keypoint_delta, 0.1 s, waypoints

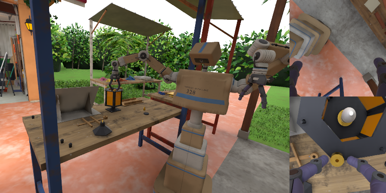R -265 274 1289, 0 100 1, 84 0 54, 33, tips 0 -25 146, 0 25 146. L 591 155 716, 0 100 0, 11 0 -99, 126, tips 0 75 146, 0 -74 147. Base. Camera 515, 2 24 97, 100 -9 0

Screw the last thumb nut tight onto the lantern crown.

R499500500518500477483501521i500500500 L499500499501501501502500501t500501500 B500500500
